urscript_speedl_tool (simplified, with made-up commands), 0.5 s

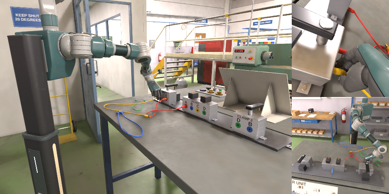R 87 369 1337, 17 97 16, 38 8 -92, 0, tips 10 42 121, 26 55 125, 6 49 123, -10 43 56, -22 42 50. Base. Camera 415, -1 26 97, 100 2 0

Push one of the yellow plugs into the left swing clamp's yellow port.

speedl(in_tool([0.006, -0.001, 0.003, 0.00, 0.00, 0.00]), a=5)
rq_move(255)
set_thumb([0.000, 0.000, 0.000])
set_index([0.000, 0.000, 0.000])
set_middle([0.000, 0.000, 0.000])
set_ring([0.000, 0.000, 0.000])
set_little([0.000, 0.000, 0.000])
set_base([0.000, 0.000, 0.000])
